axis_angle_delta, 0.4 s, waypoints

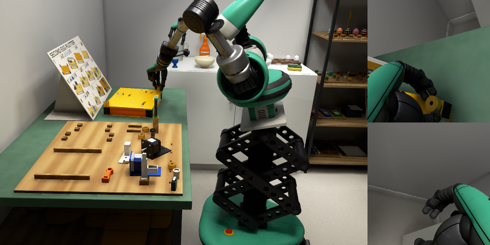R 475 -418 1053, 0 0 -100, 98 -20 0, 40, tips 15 19 125, 23 74 126, 6 74 125, -10 40 66, -22 39 60. L 466 -1 912, 0 0 -100, -71 70 0, 22, tips 14 -28 124, 24 -64 124, 7 -65 125, -10 -42 56, -22 -42 50. Base. Camera 63 1509 1378, 17 -91 -38, -98 -20 3

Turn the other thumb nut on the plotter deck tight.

right position: 0.0 0.0 -0.1; gripper: 4.0; thumb: 0.0 0.0 0.0; index: 0.0 0.0 0.0; middle: 0.0 0.0 0.0; ring: -0.1 0.0 0.0; little: 0.0 0.0 0.0
left position: 0.1 0.2 -0.1; rotation: 0.00 0.00 1.00 34.8; gripper: 2.1; thumb: 0.0 -0.1 0.0; index: 0.0 0.1 0.0; middle: 0.0 0.1 0.0; ring: 0.0 -0.1 0.0; little: 0.0 0.0 0.0
base: 0.0 0.0 0.0
